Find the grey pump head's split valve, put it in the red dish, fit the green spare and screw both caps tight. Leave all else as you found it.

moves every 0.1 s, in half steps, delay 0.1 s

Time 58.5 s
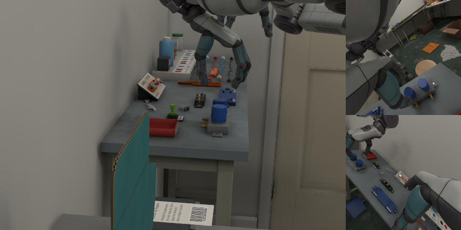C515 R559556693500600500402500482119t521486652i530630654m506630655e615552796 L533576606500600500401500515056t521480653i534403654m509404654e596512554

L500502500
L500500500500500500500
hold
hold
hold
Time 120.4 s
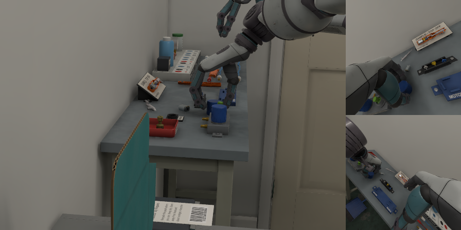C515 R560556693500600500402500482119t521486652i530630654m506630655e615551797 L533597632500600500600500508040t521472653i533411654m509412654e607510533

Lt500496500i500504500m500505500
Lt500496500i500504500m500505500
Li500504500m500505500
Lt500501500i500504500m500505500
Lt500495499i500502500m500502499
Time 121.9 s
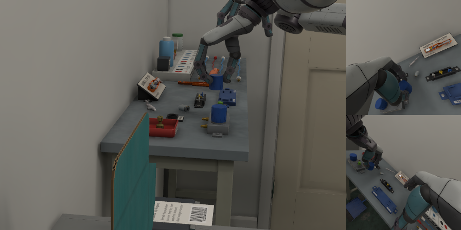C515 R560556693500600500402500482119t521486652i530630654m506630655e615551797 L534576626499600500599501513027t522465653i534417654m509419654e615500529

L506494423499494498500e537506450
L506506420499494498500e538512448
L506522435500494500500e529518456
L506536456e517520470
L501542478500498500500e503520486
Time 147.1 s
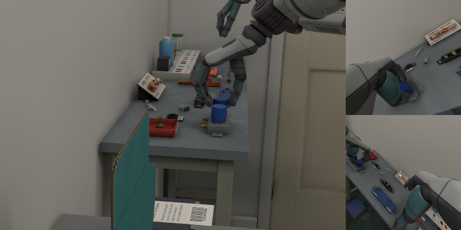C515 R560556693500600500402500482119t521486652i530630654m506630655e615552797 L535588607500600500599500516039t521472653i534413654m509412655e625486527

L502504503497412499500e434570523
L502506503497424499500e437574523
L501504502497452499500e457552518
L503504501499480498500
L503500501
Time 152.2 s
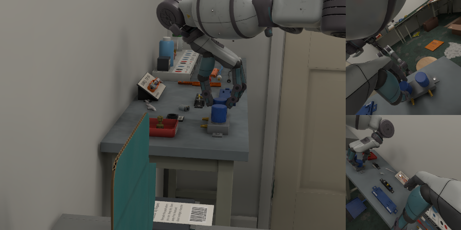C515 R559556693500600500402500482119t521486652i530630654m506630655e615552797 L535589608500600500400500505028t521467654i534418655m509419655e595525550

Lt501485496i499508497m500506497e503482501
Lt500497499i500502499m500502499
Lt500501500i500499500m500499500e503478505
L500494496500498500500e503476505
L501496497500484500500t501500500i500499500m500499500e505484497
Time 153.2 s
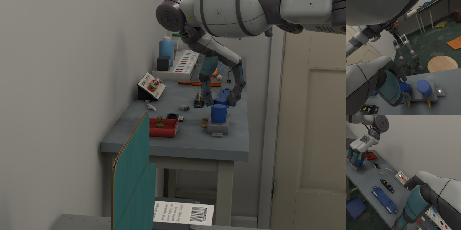C515 R559556693500600500402500482119t521486652i530630654m506630655e616551797 L534588607500600499412499452040t522473654i534412655m509412655e600522540

L502496499501390502500t500499500i500501500e560482408
L502494499503388501500t500498500e569474407
L502496499503390501500
L502496499504392502500e580454421
L503502501504396502500
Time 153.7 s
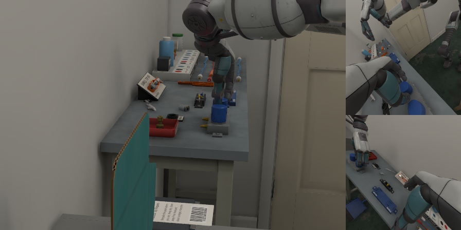C515 R559556693500600500402500482119t521486652i530630654m506630655e615552797 L534588607501600498492498400038t522472653i534413655m509413654e617514519

L503498501502402503500e567424464
L503500501502414503500e555406494
L501498502502424503500
L501500502501428502500e534370557
L502500499501436502500
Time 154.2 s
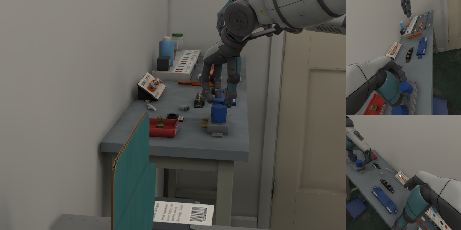C515 R560556693500600500402500482119t521486652i530630654m506630655e615551797 L535588607501600500564499423038t522472653i534413655m509413654e629488520

L503498498499452503500e519406564
L503500498498462501500e511460529
L501504497498466501500e504488507
L499502498498466501500e502496503
L498500501498466501500e500496504
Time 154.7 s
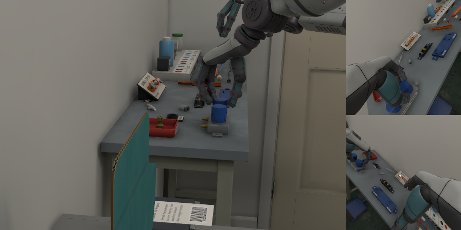C515 R559556693500600500402500482119t521486652i530630654m506630655e615551797 L535588607501600500587500452039t522472653i534413655m509413654e632477528

L501500502498466501500e497496507
L501500502500456500500i499500499e492504503
L500502500501444502500e484524494
L499504498499438503500e476540489
L497502499498430501500e464552492
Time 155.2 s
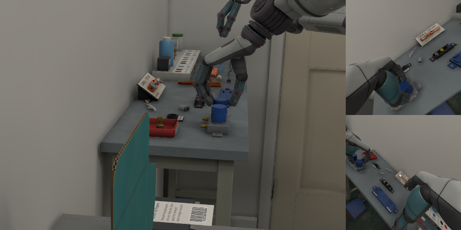C515 R560556693500600500402500482119t521486652i530630654m506630655e615552797 L535588607500600500600500493038t522472653i533413654m509413654e629481527

L499502503498418501500i501500500e447558510
L500504504498410501500e436564522
L500504504497416499500e432572527
L501504502499432498500e443570519
L501504502499462498500
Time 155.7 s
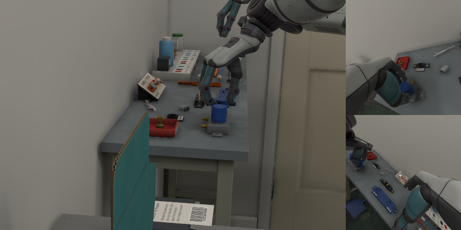C515 R559556693500600500402500482119t521486652i530630654m506630655e615551797 L535588607499600501579500561038t522472653i534413654m509413654e615498530

hold
hold
hold
hold
hold
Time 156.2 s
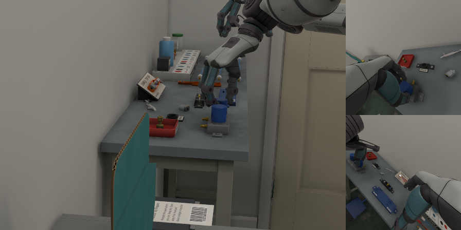C515 R560556693500600500402500482119t521486652i530630654m506630655e615551797 L535589607500600500576500565038t522472653i534413654m509413654e613499531

L501504502
hold
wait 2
Lt500498500i500501500m500502500
Lt500495500i500504500m500505500
hold
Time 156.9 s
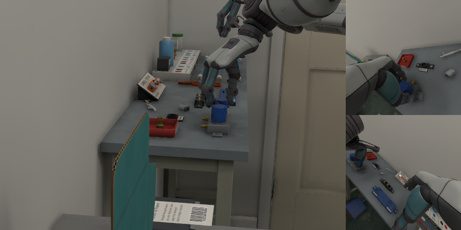C515 R560556693500600500402500482119t521486652i530630654m506630655e615552797 L535589608500600500576500565035t522470653i534414654m509415654e613499532

L498500501t500496500m500505500
Lt500501500i500504500m500505500
L500500500500502500500t500499500i500499500m499500500
L500500500500516500500t501487497i499504499m500504498
L500502500500534500500t502474493i498509498m499509496
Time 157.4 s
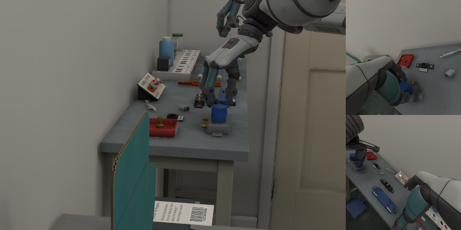C515 R559556693500600500402500482119t521486652i530630654m506630655e615551797 L535589608500600500579500562031t522468653i534416654m509418654e613500530

L500500500500554500500t503471491i498513497m500512495
L499500498502570499500t503469490i498514496m499514495e542520436
L499500498502582499500t503469489i498515495m500515494
L499500498503590501500e552528429
L499500498503586501500i498514496e547512447
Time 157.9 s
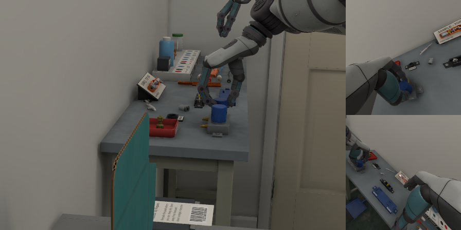C515 R560556693500600500402500482119t521486652i530630654m506630655e615551797 L535589608500600499600500502027t522466653i534418654m509419654e624505515

L500500500503576501500
L500500500502570499500e523522469
L500500500503566498500
L500500500503564498500
L501500502502562499500e495574477
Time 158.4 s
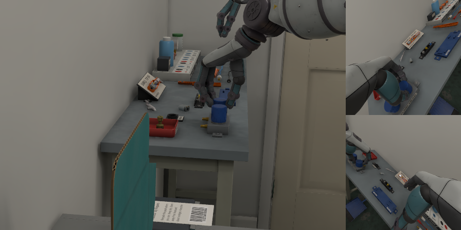C515 R559556693500600500402500482119t521486652i530630654m506630655e615551797 L535589607500600499581500442027t522465653i534417654m509419654e629511507

L501500502502564499500e487590482
L501500502502566499500
L501500502502568499500
L502498503500570500500
L502498503499578498500e456550532
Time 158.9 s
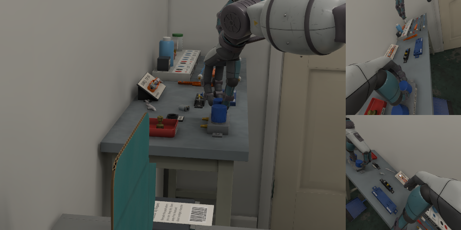C515 R559556693500600500402500482119t521486652i530630654m506630655e615552797 L535589607499600500534500406027t522466653i534417654m509419654e624531506

L501498502499588498500e444538550
L501498502499598498500
L502498503499602498500e427524579
L501498502497604499500e424506593
L501498502497604499500e430490596
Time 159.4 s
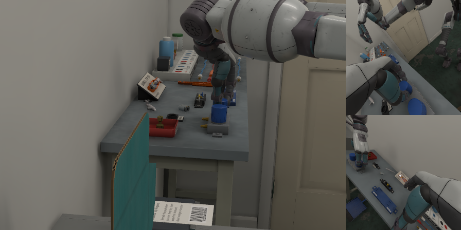C515 R559556693501600500402501482119t521486652i530630654m506630655e615552797 L534590607499600501450501414027t522466653i534418654m509419654e608539523

L501498502496596498500e442482591
L501498502494582499500
L503498501494568499500e467490561
L504498500496556500500t499469489m499513494e476476548
L503498498496544500500e484460538
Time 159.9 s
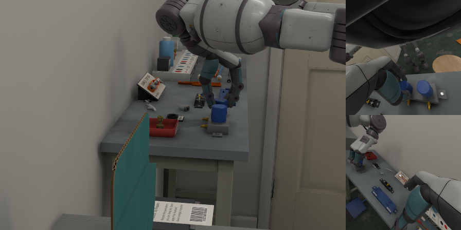C515 R559556693500600500402501482119t521486652i530630654m506630655e615551797 L534590608500600502406501466027t526466653i533417654m509421654e597536541

L503498498496532500500e489456531
L502498496496520500500t496469489m500511495
hold
hold
L502498496497512499500t495469489e499476513
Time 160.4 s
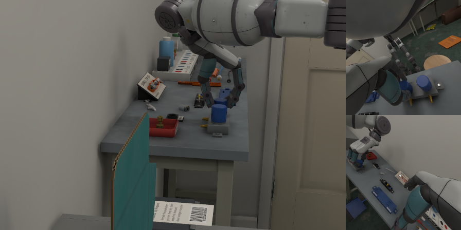C515 R559556693500600500402500482119t521486652i530630654m506630655e615552797 L534590608500600501402500481027t526466653i533417654m508421653e596531544

Re499502498 L502498496497522499500e496466519
L502498496497522499500t494469489
L502498496497516499500
Lt492469489i499516495m501510496
L503496493
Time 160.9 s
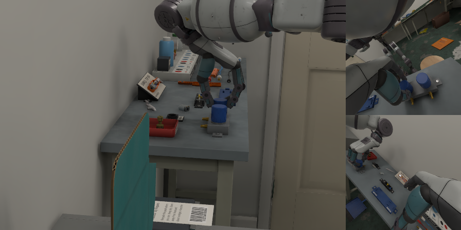C515 R559556693500600500402500482119t521486652i530630654m506630655e615552797 L534590608501600501400501494026t526466653i533416654m508422653e595527548

L503496493497504502500
Lt491469489
hold
Lt496477493i499512497m500507497
Lt497492498i500504499m500502499
Lt500501500i500499500m500499500
hold
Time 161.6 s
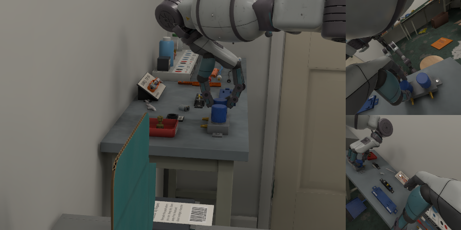C515 R559556693500600500402500482119t521486652i530630654m506630655e615552797 L534590608500600501400500494028t526467653i534416654m508422653e595527548

Li500499500m500499500
Lt500500499i500499500m500499500
L500496496t500501500i500497500m500497500
L500482496t498506500i500493500m501491500e502478503
Re500500500 L501462497498494501500t496510500i500490500m501485500e507458503
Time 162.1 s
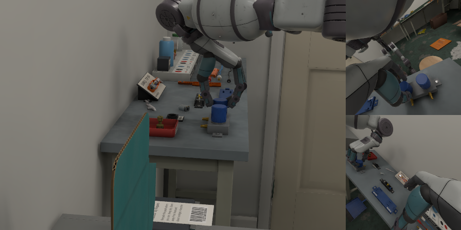C515 R559556693500600500402500482119t521486652i530630654m506630655e615552797 L535588608500600500400500495035t526471653i534413654m508417654e595526548

L505440497498470501500t496511500i500488500m501485500e517444489
L510430494500444500500t497511500i500488500m501487501e528448466
L520430487500424500500t498510500i500489500m500491500e540472432
L530436484500412500500i500494500e561476405
L540442477501406502500i500498500m500497500e578476387
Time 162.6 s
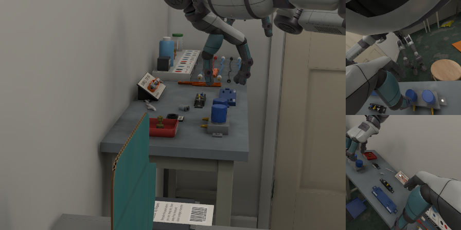C515 R559556693500600500402500482119t521486652i530630654m506630655e615552797 L538571606500600499416499446069t521486653i534396654m509398654e604514536

L549446476503402501500t500501500i500501500e591496374
L557446474503402501500e601504375
L558450473504408500500
L549456476504430500500e590498415
L537466484504454500500e562510442
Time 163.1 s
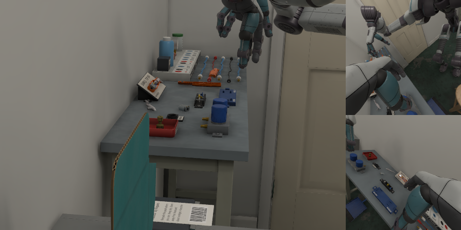C515 R560555693500600500402500482119t521486652i530630654m506630655e615552797 L552558600500600499480499402070t521487653i534397654m509397654e629512507

L519484493502476499500
L505498497
hold
hold
hold
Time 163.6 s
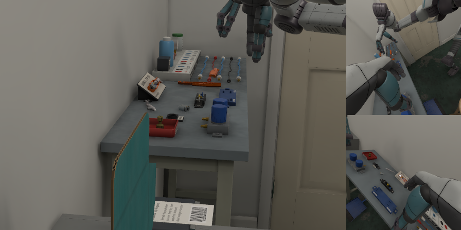C515 R559556693500600500402500482119t521486652i530630654m506630655e615552797 L554556599500600500490500400070t521487653i534397654m509397654e633513504

hold
hold
L500498500
hold
hold
hold
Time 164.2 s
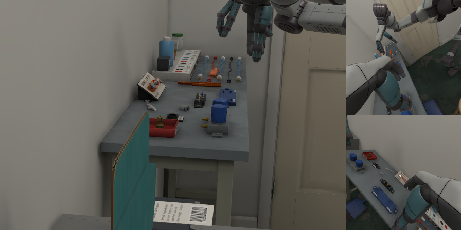C515 R559556693500600500402500482119t521486652i530630654m506630655e615552797 L554555599500600500490500400070t521487653i534397654m509397654e633513504

hold
hold
hold
hold
hold
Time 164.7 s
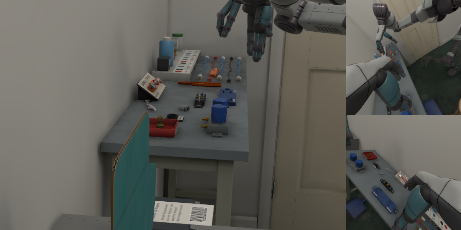C515 R560556693500600500402500482119t521486652i530630654m506630655e615552797 L554555599500600500490500400070t521487653i534397654m509397654e633513504

hold
hold
hold
hold
hold
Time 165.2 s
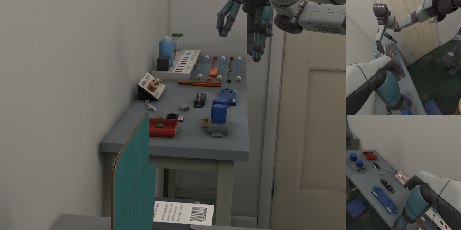C515 R560556693500600500402500482119t521486652i530630654m506630655e615552797 L554555599500600500490500400070t521487653i534397654m509397654e633513504

done
